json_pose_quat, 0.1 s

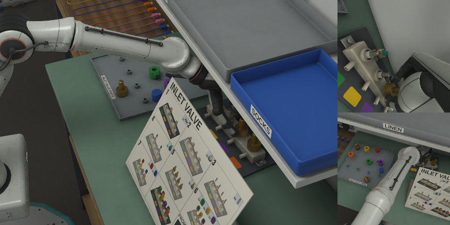R 820 -97 64, 19 -57 -80, 96 28 2, 15, tips 21 40 176, 22 91 178, 9 62 94, -14 58 83, -30 58 76. Base. Camera 407 -1131 1130, 14 72 -68, 98 -22 -3
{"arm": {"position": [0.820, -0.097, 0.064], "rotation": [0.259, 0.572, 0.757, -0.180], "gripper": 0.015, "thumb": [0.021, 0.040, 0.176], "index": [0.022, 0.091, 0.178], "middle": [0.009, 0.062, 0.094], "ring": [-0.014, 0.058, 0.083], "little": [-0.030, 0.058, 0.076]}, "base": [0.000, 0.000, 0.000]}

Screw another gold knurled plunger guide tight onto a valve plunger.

{"arm": {"position": [0.820, -0.098, 0.064], "rotation": [0.220, 0.663, 0.689, -0.194], "gripper": 0.000, "thumb": [0.023, 0.058, 0.171], "index": [0.024, 0.073, 0.172], "middle": [0.009, 0.062, 0.090], "ring": [-0.015, 0.059, 0.081], "little": [-0.030, 0.059, 0.073]}}
